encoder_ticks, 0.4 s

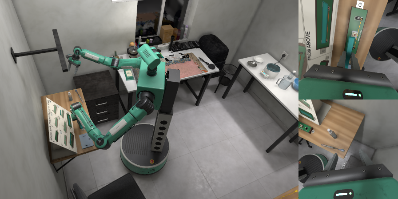R joints 58 20 -21 62 -125 95 -48, 798 -247 1013, 24 44 -87, 89 -46 1, 70. L joints 52 37 -59 94 61 -97 -15, 604 220 873, -1 -1 -100, -88 -47 1, 16. Torso joints 683. Base. Camera 95 1255 2459, -3 -66 -75, -99 -8 11
2709,2276,1811,2756,622,3124,1498,70,2638,2470,1380,3117,2743,944,1873,16,683,0,0,2048

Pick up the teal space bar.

2708,2276,1811,2759,622,3125,1500,70,2661,2380,1359,3052,2717,941,1891,0,683,0,0,2048
